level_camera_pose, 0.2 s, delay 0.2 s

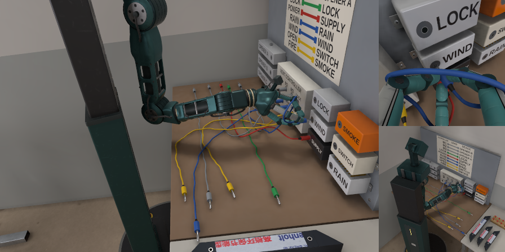R 303 471 753, 82 43 -36, -56 56 -61, 13, tips 0 -12 150, 14 8 151, -13 8 152. Base. Camera 605, -6 52 85, 99 11 0
R576618438582543464444556439013t500500500i500500500m500500500 B500500500

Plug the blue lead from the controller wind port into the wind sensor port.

R577618438582544464444556439000t500511495i482489489m518489489
